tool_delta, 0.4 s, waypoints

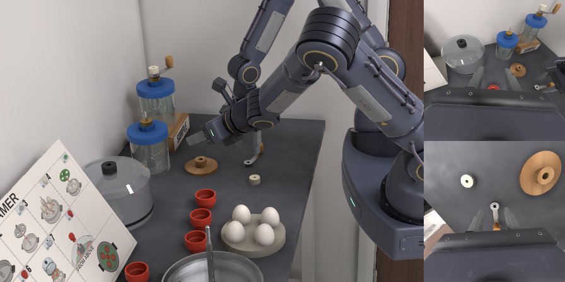R 36 896 1654, 0 100 0, -85 0 52, 44. L -77 749 1457, -64 53 55, 65 0 76, 46. Base. Camera 951, -3 47 88, 100 7 0

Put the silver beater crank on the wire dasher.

R499501541500500498500 B500500500
